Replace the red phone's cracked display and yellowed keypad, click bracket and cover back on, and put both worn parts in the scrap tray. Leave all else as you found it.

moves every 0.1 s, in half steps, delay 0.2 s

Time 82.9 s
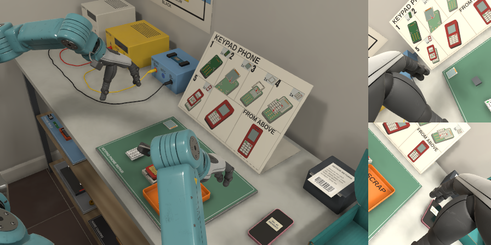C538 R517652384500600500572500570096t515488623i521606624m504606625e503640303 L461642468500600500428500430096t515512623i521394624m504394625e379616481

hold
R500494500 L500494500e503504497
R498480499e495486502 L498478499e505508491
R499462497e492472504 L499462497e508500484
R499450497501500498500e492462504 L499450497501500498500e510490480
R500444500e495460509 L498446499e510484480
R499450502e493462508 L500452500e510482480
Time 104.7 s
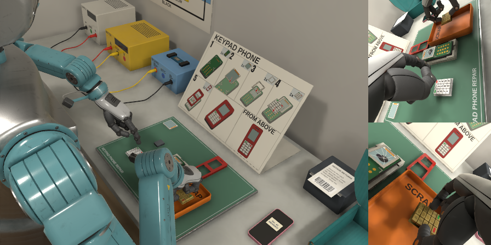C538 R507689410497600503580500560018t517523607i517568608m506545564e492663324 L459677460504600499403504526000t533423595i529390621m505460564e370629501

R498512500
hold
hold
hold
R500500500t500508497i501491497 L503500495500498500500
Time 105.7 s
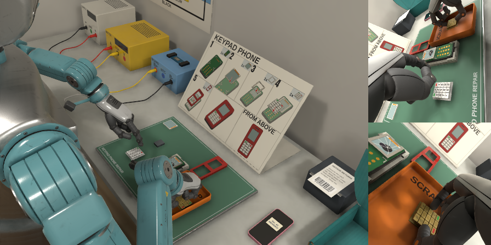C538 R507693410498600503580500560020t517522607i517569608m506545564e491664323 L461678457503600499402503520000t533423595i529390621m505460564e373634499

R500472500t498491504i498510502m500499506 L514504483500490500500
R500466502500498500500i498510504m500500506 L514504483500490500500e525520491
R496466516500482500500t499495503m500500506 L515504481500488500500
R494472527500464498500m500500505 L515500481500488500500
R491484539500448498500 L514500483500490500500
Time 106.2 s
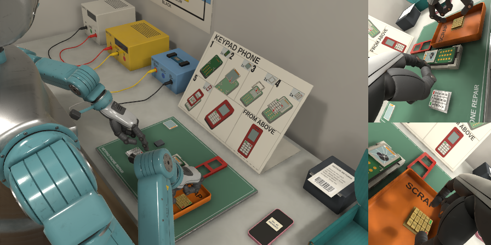C538 R507686412497600503576500564035t515513611i515581612m506544570e494663326 L465679452503600499401503510000t533423595i529390621m505460564e380640496

R487494546500438498500 L514500483502490500500
R487500548500434500500m500500501 L514500483502490500500
R489500549500434500500 L513500480500490500500
R488500551500434498500 L512500482500488500500
R487500550500432498500 L514500483500488500500
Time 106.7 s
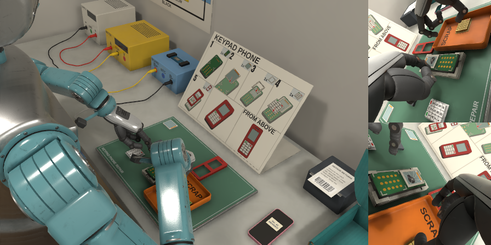C538 R504684424498600501531500595035t515513611i515581612m506544574e505657331 L469679447503600500400503500000t533423595i529390621m505460564e387647492

R487500550500434500500 L514500483500490500500
R487500548500434500500 L515500481500490500500
R485500550500434500500 L515500481500490500500
R487498548502434498500 L512502482500490500500
R488496542502442498500 L511516486500490500500
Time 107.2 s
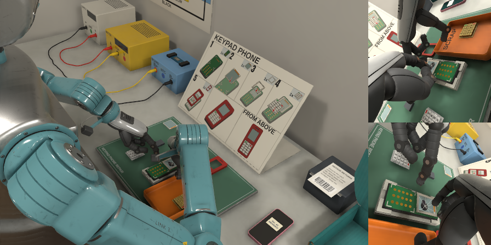C538 R500684438499600500464500593035t515513611i515581612m506544574e513650345 L473679442503600500401503489000t533423595i529390621m505460564e394652486

R491498533500454500500 L509528488500492500500
R494510517500474500500 L506530491
R499518506 L502526498
R500514500 L500516500
R500506498
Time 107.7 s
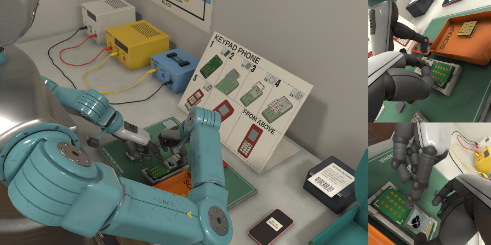C538 R498686444500600500440500580035t515513611i515581612m506544574e514646356 L475686439503600500401503484000t533423595i529390621m505460564e395656482

hold
R500500500
R500502500t501503496i501497496 L500500500
R500510500t501505495i501495495 L500506500
R500520498498500498500t501504496 L500512500
R500520500t501504499i501496499 L498512500
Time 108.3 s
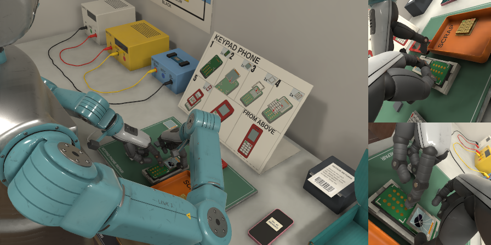C538 R498686444500600500440500580033t516514609i515579610m506544574e514646356 L475686439503600500401503484000t533423595i529390621m505460564e394656482

R500514500500500500500t501505500i501495500 L498512500
R500508500 L496516499
R500504500t500504500i500495500 L492522498500500500500
R500502500t499499500i500495500 L490530500i500502501
Rt500497500i500498500 L490536500
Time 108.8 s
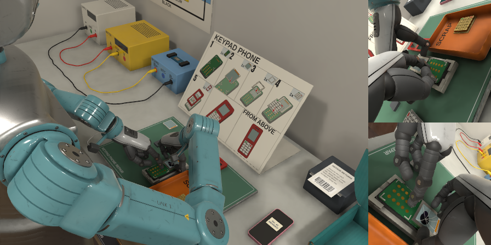C538 R498690444500600500440500580023t517521607i517572608m506544574e513647356 L474689439505600500401505484000t533423595i528388620m505460564e392657481

Rt501506498i501494498m500500499 L492534500i501505502
Rt501505499i501495498m500500497 Li501509504
Rt500504499i500496499 L498528502i501511505
R502500500t500504499m500500497 Li501512505
Rt500505498i501494498 Li501513505
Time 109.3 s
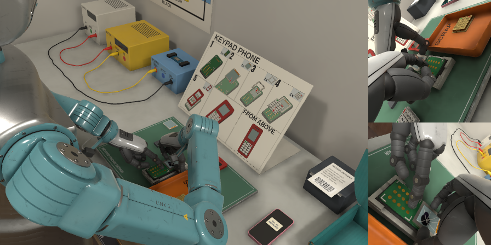C538 R498690444500600500440500580022t516520607i517571608m506544572e513647356 L473691439510600500402510484000t533423595i528382618m505460564e388657481

R502498500 Li501514506
Li501515506
Rt500506498i501492497m500500499 Li501516506
Li501514505
Rt500507497i501491496m500500499 Li500515506
R503496503 L494528499i500516506
Rt501509497i502490496m500500499 Li500517506
R502494500 Li500519506
R502492500t501511496i502488495m500500499 Li500520506
R502490500
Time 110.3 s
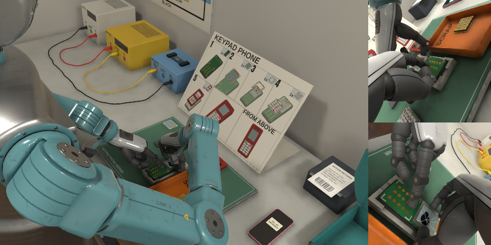C538 R498690444500600500440501580022t517520607i517571608m506544569e513647356 L474690439511599500402511484000t533423595i529385619m505460564e388657481

R502490500t501513495i502486494m500500499 Li499520506
R502492500 Li499521506
R502496500
R502496500t500514495i503485494m500500499 Li499522506
R500496500 Li499523506
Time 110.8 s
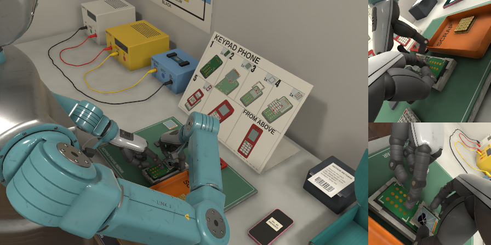C538 R498688444500600500440500580022t517521607i517571608m506544567e514647356 L474690439511599500402511484000t533423595i529386620m505460564e388657481

Rt500516495i503484493m500500498
R502500500 Li499524506
R502500500t501517494i502483492
Li498524507
Rt501518493i502482492m500501499 L492526498i498525507e518496502
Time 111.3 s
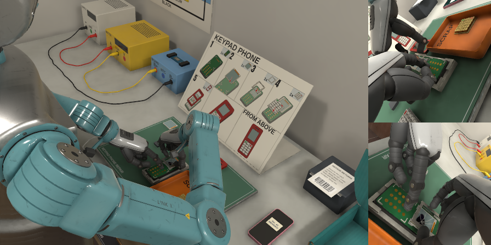C538 R498687444500600500440500580022t516521608i518571608m506544565e514646356 L474690439511599500402511484000t533423595i529387620m505460564e388657481

R502494500t501517493i503483492m500501498 L498502500
R502486500t501515494i503485493 L503476505502506517500i498526506
R500478500t500514495i502486494 L491466521501524515500
R500474500t500513495i502487494m500500499 L477462538502544509500
R500484502t500512496i502488495 L471460547501556504500i501487498
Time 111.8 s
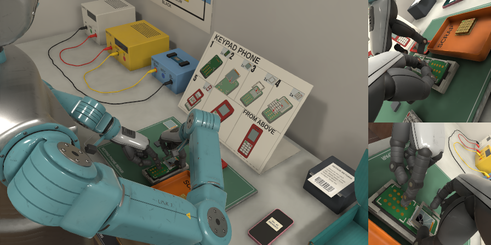C538 R498685444500600500440500580022t517521607i517571608m506545564e514645356 L474686440506600500401506488000t533423595i528408626m505460564e391653485

Rt500511496 L472464543500554502500i501484496
R500500500 L484476527498532502500i501482496
Ri502489495 Li501489497
Rt500510496 L500500500500502502500
L500502500i500497499
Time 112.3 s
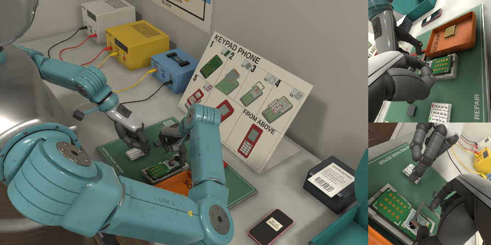C538 R498682444500600500440500580022t517521608i517571608m506545563e515645356 L468678449504600499403504526000t533423595i528395623m505460564e384639498

hold
Ri501489496
hold
Lt500501502
Lt499515515i496501501m500499501
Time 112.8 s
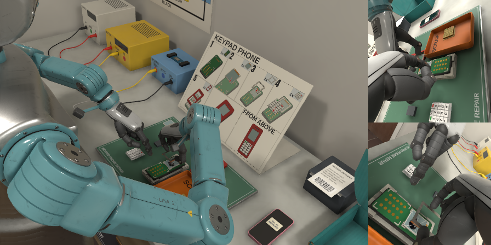C538 R498682444500600500440500580022t517521607i517571608m506545563e515645356 L468678449503600499403503526000t533423595i529390622m505460564e384639498

Lt493546530i491502502m501499505
Lt489573528i492504502m501498507
Lt486572514i492504502m501499506
Lt488547501i494503501m500498505
Lt492525495m500498504
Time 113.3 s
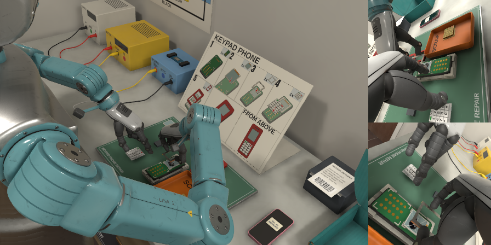C538 R498682444500600500440500580022t517521607i517571609m506545563e515645356 L468678449503600499403503526046t523487628i519393624m506458570e384639498

hold
hold
R509502471 L511502498500506500500t500492501i500504501
R520502441 L521504497500514500500t500485501i500509501
R529500416 L532504493502520500500t500485499i500513501
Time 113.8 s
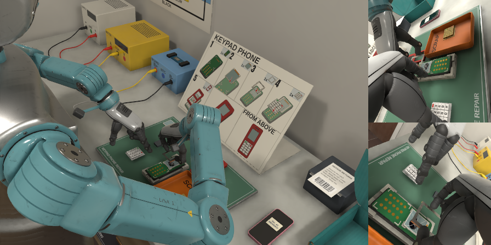C538 R499682442500600500440500580022t517521607i517571609m506545563e515645354 L469679449503600499404503527068t515510623i515397625m506456574e385639498

R534500405 L539506492502522500500t500488493
R535500399 L541506493500524500500t500489485i500509491
R534502397 L538506494500524500500t500491485i500510485
R536502397 L538506494500524500500t499496491i500509484
R535502401 L539504492502524502500t500498496i500503492
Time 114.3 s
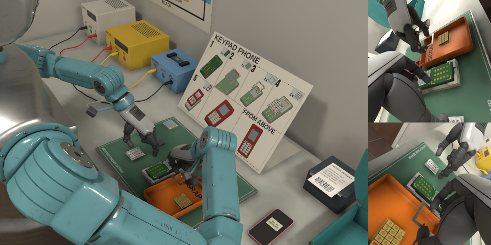C538 R507682417501600500440500580022t517521607i517571609m506545563e518643329 L479680447502600499412503547036t516487612i515417618m506456574e395638498

R530500414 L539502492502524502500t500498499i500500502
R524500432 L539500492500524500500t500495499i500503502m500500498
R513500462 L539500492500524500500t500500499i500501498m501500500
R503502486 L539500492502524500500t500501500m500500501
L538500494502524500500m500500501
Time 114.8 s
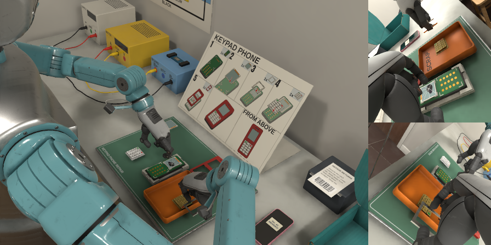C538 R514682396500600500440500580022t517521607i517571609m506545563e517636310 L489681445501600499424501566029t515483608i515422611m506456573e408637496

L538502494500522500500
L534512493500520502500
L526522494500516502500
L515528497500510500500
L504526501
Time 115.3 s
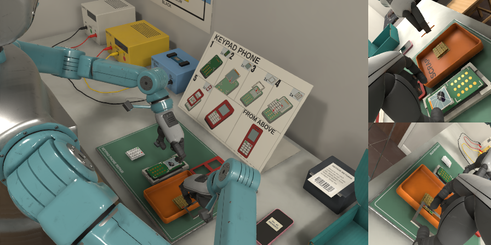C538 R514682396500600500440500580022t517521607i517571609m506545563e517636310 L498683444500600500439500579031t515485608i516421609m506456574e420636491

L500516502
L500506500
hold
Rt499509497i502489495
L500502500t501498498i501503498
L498510502t501496498i501505498
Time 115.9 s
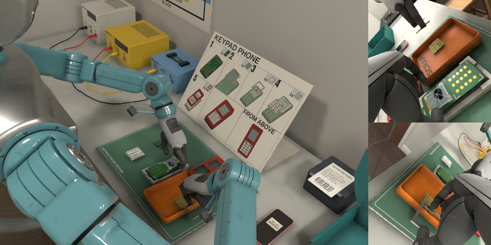C538 R514682396500600500440500580022t517521607i517571609m506545563e517636310 L499687444500600500440500580031t515485608i516421609m506456574e420637490

L498516502502498500500
L500516502t500495500i500505500
L500512500t500496500i500505500
L500508500
Lt501498500i501505500
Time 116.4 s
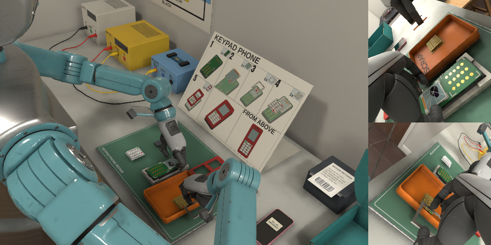C538 R514682396500600500440500580022t516521607i517571608m506545563e517636310 L499690444500600501439499579024t516480606i517427607m506456574e420639489

Li501505500
L500502498t500499500
Lt500497500i500499500
Lt499500500i499500500
Lt500494498i500506498m500500498
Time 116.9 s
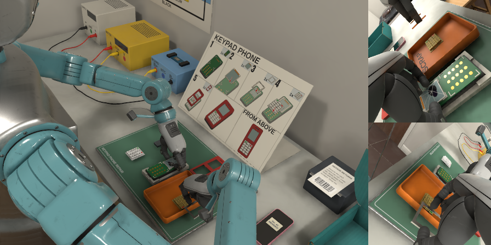C538 R514682396500600500440500580022t516521607i517571608m506545563e517636310 L499690444500600500439500579018t517477607i518432607m506456574e420639489

L500500500t500497499i500505499m500500497
L500492502m500500497
L500484502t501496499i501505499m500500497
L500478500i501506498
L500474498500498500500t500494498i501507498m500500498e504486509
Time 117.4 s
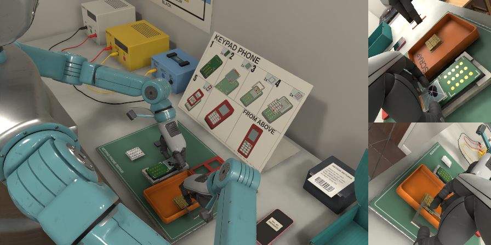C538 R514682396500600500440500580022t516521607i517571608m506545563e517636310 L499688444500600500439500579017t517476607i517432608m506456571e420638489

L502476490500482500500i501508497e498490510
L502482482498464500500t500493497m500500499
L500490473498450500500
L499498467498440500500t500491496i502510496m500500498
L500500463498434502500
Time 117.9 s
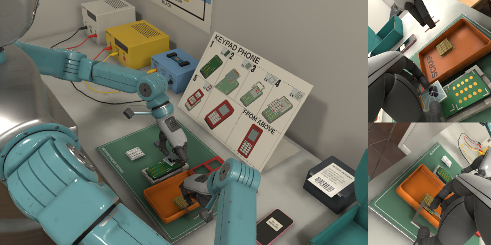C538 R514682396500600500440500580022t516521607i517571608m506545563e517636310 L499684440500600500423500563017t517476607i517432608m506456569e418638491

L502500464498432500500
L502500466498432500500t500490496i502511495m500500499
L502500466498432500500
L502498466498432500500t500489496i502513495m500500499
L502500466498434500500
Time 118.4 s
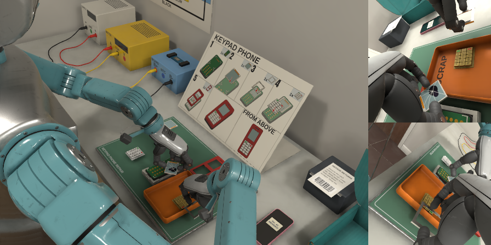C538 R514682396500600500440500580022t516521607i517571608m506545563e517636310 L499684431500600498400500507017t517476607i518432608m506456567e419649480

L502500466498434500500t501487495i502514494m500499499
L501504467500434500500
L500516471500442500500
L501528476500456500500t500486494i502515492m500500499
L501538486500476500500e503510470
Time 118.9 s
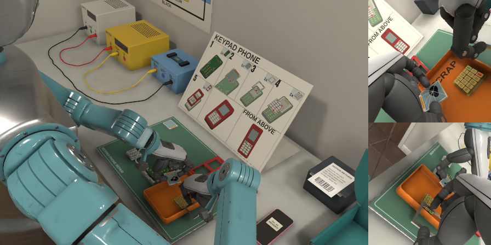C538 R514682396500600500440500580022t516521607i517571608m506545563e517636310 L499685422502600496414500449017t517476607i518432609m506455566e426657460

L499540496500492500500t501484494i503516492m500500498
L500532502
L500522500t501483493i503517491
L500512500
hold
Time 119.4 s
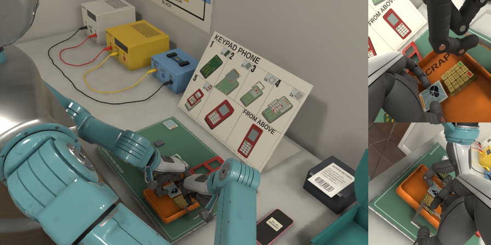C538 R514682396500600500440500580022t516521607i517571608m506545563e517636310 L499694420502600497420500440017t517476608i518433609m506455564e425660455

hold
Lt500491497i501509496
Lt499500500i501500500
Lt500501500i500499500
Lt500502500i500498500
Lt500503500i500497500
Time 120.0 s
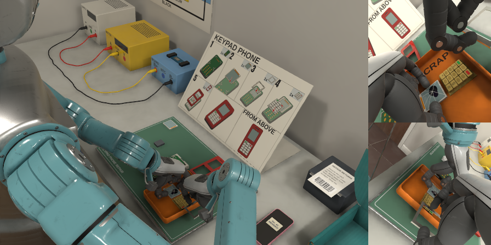C538 R514682396500600500440500580022t516521607i517571608m506545563e517636310 L499694420502600497420500440018t517477608i518432608m506455564e425660455

L500500500t500504500i500496500
Lt499509501i499489500m500501504
Lt497515508i497483506m500501507
Lt496515508i497483507m500501507
Lt496513507i497486506m500500506
Lt495513505i498492503m500500504
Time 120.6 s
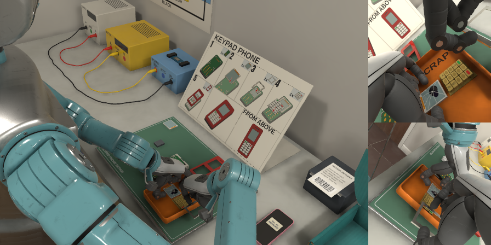C538 R514682396500600500440500580022t516521607i517571608m506545563e517636310 L500693420503600496420500440033t516486611i516419612m506457569e425659455

Li499496502
Li500500501
L494518501t499507501i501506499m500500501
L494514501t503500499i501508499
L494506501t505492499i502510501m500500499
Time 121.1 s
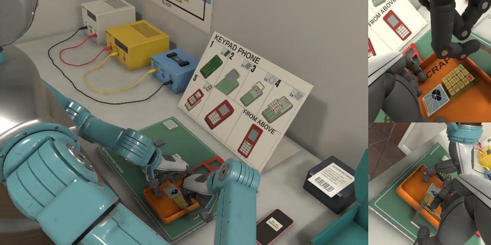C538 R514682396500600500440500580022t516521607i517571608m506545563e517636310 L500692420502600496420499440047t511494616i514409616m506457574e426659455

L496490501t505486498i502512500m500500497
R502498500 L500472500t503486498i501511499
L500460516502510498500m500500497
L498464545502526498500t500506500i499493499m500500503
L497478575500544500500e466474595
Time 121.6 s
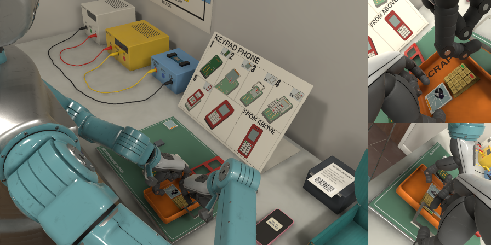C538 R514682396500600500440500580022t516521607i517571608m506545563e517636310 L499687421502600497418500442025t515481613i516425615m506457571e426658457

L494490597500558500500e449462616
L494498607502564500500e437454617
L494500609502566500500e435444606
L494500609500566500500
L494500609500566500500
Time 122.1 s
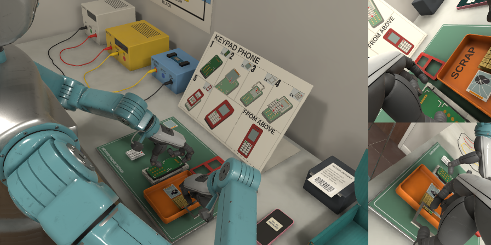C538 R514682396500600500440500580022t516521607i517571608m506545563e517636310 L498684446500600498400500490037t515489614i515417615m506457575e413648485

L493500611500566500500
L495500612500566500500
L496498610502566498500
L494498609502566498500
L494506599500562500500
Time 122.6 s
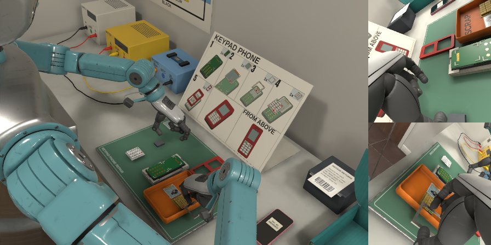C538 R514682396500600500440500580022t516521607i517571608m506545563e517636310 L497684474499600499410500544038t515489614i515417615m506457575e406632499

L496516581500554500500
L498528555500538498500
L498540526
L499534506502504500500
L498518500
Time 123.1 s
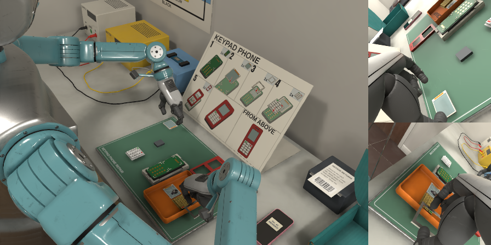C538 R514682396500600500440500580022t516521607i517571608m506545563e517636310 L496688495500600499438501579038t515489614i515417615m506457575e417630496

hold
hold
hold
L502508500t501495493i501505493
L502516500502502500500
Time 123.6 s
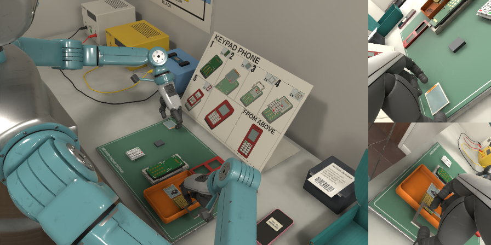C538 R514682396500600500440500580022t516521607i517571608m506545563e517636310 L495692495500600500439500579037t515489614i515417614m506457575e417631496

L502518500i501505494
L502514500500500500500t500497498i500504499
L500508500t500495499i500505500
Li500505500
L500502500t501496500i501505500
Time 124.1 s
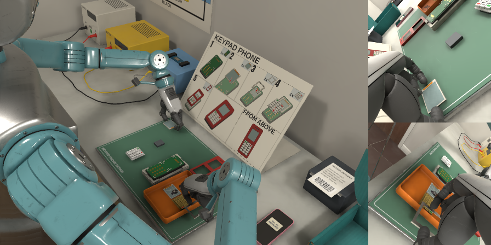C538 R514682396500600500440500580022t516521607i517571608m506545563e517636310 L496695495500600500439500580027t516483607i516425608m506457575e419632494

Lt501497500i501505500
L500502500t500501500i500501500
Lt500499499i500503499m500500499
Lt499497499m500500497
L500500500t500496499i500503499
L500492500t500496499i501504499m500500497
